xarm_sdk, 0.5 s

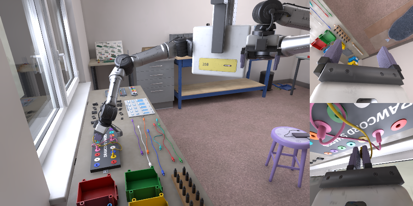R 581 -496 67, 18 -42 -89, 92 39 0, 10. L 430 221 482, 0 0 -100, 0 100 0, 94. Base. Camera 1225 250 634, -80 -47 -37, -49 87 -4
right.set_servo_cartesian([581.0, -496.5, 66.9, -179.9, 27.4, 113.1])
right.set_gripper_position(86)
left.set_servo_cartesian([429.6, 220.7, 482.3, -180.0, 0.0, -180.0])
left.set_gripper_position(850)
base.move(0.0, 0.0, 0.0)

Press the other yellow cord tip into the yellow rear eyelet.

right.set_servo_cartesian([580.6, -496.7, 56.5, -179.9, 27.3, 113.2])
right.set_gripper_position(0)
left.set_servo_cartesian([429.5, 220.6, 482.2, -180.0, 0.0, -180.0])
base.move(-0.1, -0.1, 0.0)
